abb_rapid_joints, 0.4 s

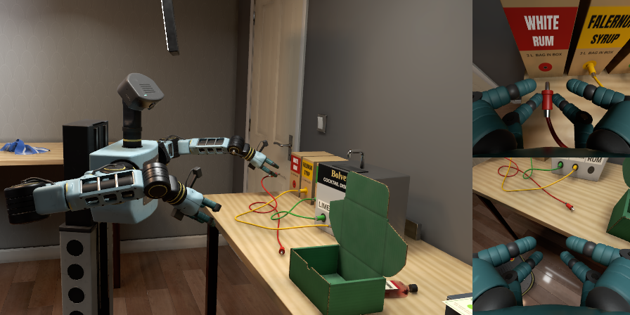R joints 90 123 -75 138 -43 56 -134, 352 -283 154, 51 64 -57, 78 -62 0, 33, tips 19 -25 109, 19 25 109, -19 21 131, -19 -21 131. L joints 116 98 -110 111 -127 48 -46, 543 525 116, 81 25 -52, 30 -95 1, 34, tips 19 25 110, 19 -25 109, -19 -19 132, -19 8 132. Torso joints 605. Base. Camera 507 -1488 546, -7 98 -18, 100 8 4
T_ROB_R: MoveAbsJ [89.5,123.0,-74.6,138.0,-43.3,55.9,-133.8], vmax, fine, tool0;
T_ROB_R: g_MoveTo 33.0;
T_ROB_R: Set_thumb [18.6,-24.6,109.2];
T_ROB_R: Set_index [18.6,24.7,109.4];
T_ROB_R: Set_middle [-18.6,21.4,130.7];
T_ROB_R: Set_ring [-18.6,-20.8,131.1];
T_ROB_L: MoveAbsJ [115.7,98.3,-110.1,111.1,-127.3,47.9,-46.4], vmax, fine, tool0;
T_ROB_L: g_MoveTo 33.5;
T_ROB_L: Set_thumb [18.6,25.0,109.6];
T_ROB_L: Set_index [18.6,-24.8,109.0];
T_ROB_L: Set_middle [-18.6,-19.5,132.1];
T_ROB_L: Set_ring [-18.6,7.7,131.6];
Set_torso [605.5];
Set_base [0.0,0.0,0.0];

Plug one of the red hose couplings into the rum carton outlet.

T_ROB_R: Set_thumb [18.6,-24.2,108.9];
T_ROB_R: Set_index [18.6,24.9,108.7];
T_ROB_R: Set_ring [-18.6,-20.8,131.2];
T_ROB_L: MoveAbsJ [111.4,89.2,-113.8,98.6,-129.8,43.0,-40.2], vmax, fine, tool0;
T_ROB_L: g_MoveTo 33.3;
T_ROB_L: Set_thumb [18.6,25.0,109.7];
T_ROB_L: Set_index [18.6,-25.0,109.1];
T_ROB_L: Set_middle [-18.6,-8.5,128.8];
T_ROB_L: Set_ring [-18.6,-5.7,124.9];
Set_base [-0.1,0.0,0.0];
